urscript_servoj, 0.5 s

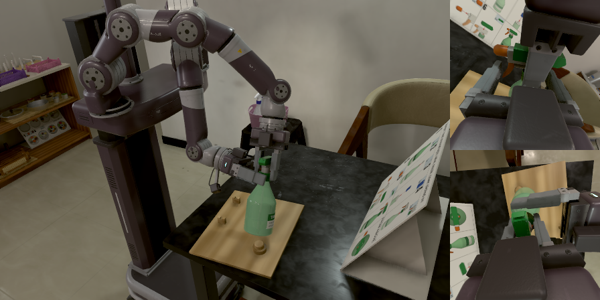R joints -25 42 41 55 -32 55 129, 503 -88 932, 6 -45 -89, -99 -13 0, 34. L joints -51 49 67 47 58 -71 12, 505 -81 921, 98 5 -18, 12 -89 43, 91. Torso joints 785. Base. Camera 909 -806 1488, -52 70 -49, 83 55 -10
servoj([-0.4412, 0.7288, 0.7237, 0.9593, -0.5564, 0.9655, 2.2598]) # right
rq_move(162) # right
servoj([-0.8982, 0.8583, 1.1756, 0.8130, 1.0114, -1.2313, 0.2010]) # left
rq_move(8) # left
set_torso([0.785])
set_base([0.000, 0.000, 0.0000])

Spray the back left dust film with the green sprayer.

servoj([-0.4436, 0.7291, 0.7227, 0.9585, -0.5599, 0.9710, 2.2631]) # right
rq_move(188) # right
servoj([-0.8971, 0.8518, 1.1743, 0.8182, 1.0135, -1.2203, 0.1953]) # left
rq_move(109) # left
